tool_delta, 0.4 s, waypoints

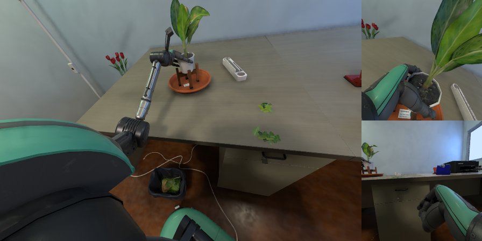R 333 503 -38, -31 57 76, 60 -51 62, 0, tips 21 44 81, 18 47 124, 7 44 75, -10 40 66, -22 39 60. L -17 272 717, 75 52 40, 46 2 -89, 96, tips 17 15 122, 23 -102 124, 3 -92 126, -18 -86 124, -36 -72 111. Base. Head 38 36. Camera 1180, -12 73 67, 99 16 0

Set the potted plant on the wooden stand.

R500500500t501500500i500499500m500500500r500500501l500500500 L501500500500500500500t500500499i500499500m500499500r500499500l500499500 B500500500 E500500
